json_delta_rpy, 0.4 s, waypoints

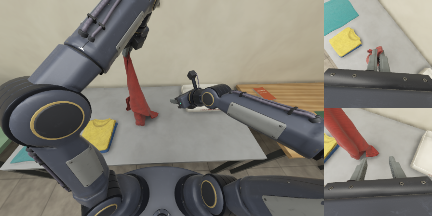R 430 -75 327, 62 42 -67, 57 -83 1, 50. L 496 144 519, 39 46 -80, 78 -63 2, 3. Base. Head 0 50. Camera 49 0 710, 64 0 -77, 0 -100 0

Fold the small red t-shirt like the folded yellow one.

{"right": {"position": {"x": 0.3, "y": 0.7, "z": 0.0}, "rotation": {"roll": 0.2, "pitch": 0.0, "yaw": 0.7}}, "left": {"position": {"x": -0.2, "y": 1.7, "z": 0.4}, "rotation": {"roll": 1.6, "pitch": 0.7, "yaw": -1.0}, "grip": 0.05}, "head": {"pan": 0.1, "tilt": -0.2}}
